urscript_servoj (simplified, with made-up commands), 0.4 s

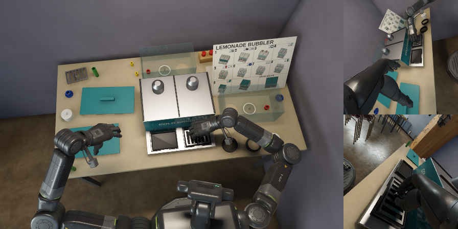R joints 89 45 -68 103 106 -66 -41, 500 -82 58, 2 12 -99, -4 99 12, 16, tips 15 32 124, 21 63 125, 4 62 125, -13 63 121, -28 65 109. L joints 149 71 -94 100 123 -92 -17, 441 318 302, -4 6 -100, -57 82 7, 96, tips 15 12 123, 21 -106 124, 4 -106 125, -12 -105 122, -28 -101 104. Torso joints 112. Base. Camera 133 101 1343, 36 -5 -93, -12 -99 1
right: servoj([1.5478, 0.7815, -1.1872, 1.7969, 1.8554, -1.1541, -0.7158])
right: rq_move(212)
right: set_thumb([0.015, 0.032, 0.124])
right: set_index([0.021, 0.063, 0.125])
right: set_middle([0.004, 0.062, 0.125])
right: set_ring([-0.013, 0.063, 0.121])
right: set_little([-0.028, 0.065, 0.109])
left: servoj([2.5968, 1.2415, -1.6329, 1.7377, 2.1450, -1.6001, -0.2952])
left: rq_move(0)
left: set_thumb([0.015, 0.012, 0.123])
left: set_index([0.021, -0.106, 0.124])
left: set_middle([0.004, -0.106, 0.125])
left: set_ring([-0.012, -0.105, 0.122])
left: set_little([-0.028, -0.101, 0.104])
set_torso([0.112])
set_base([0.000, 0.000, 0.0000])

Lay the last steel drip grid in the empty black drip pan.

right: servoj([1.5978, 0.7929, -1.1602, 1.8081, 1.8789, -1.2017, -0.6642])
right: rq_move(218)
right: set_thumb([0.015, 0.034, 0.124])
right: set_index([0.021, 0.062, 0.125])
right: set_middle([0.004, 0.061, 0.125])
right: set_ring([-0.013, 0.062, 0.121])
right: set_little([-0.027, 0.064, 0.109])
left: servoj([2.5527, 1.1805, -1.6249, 1.6562, 2.1509, -1.5726, -0.3642])
left: rq_move(71)
left: set_thumb([0.015, -0.006, 0.124])
left: set_index([0.021, -0.088, 0.125])
left: set_middle([0.004, -0.091, 0.125])
left: set_ring([-0.012, -0.089, 0.122])
left: set_little([-0.028, -0.092, 0.108])
set_base([0.000, 0.000, -0.0002])
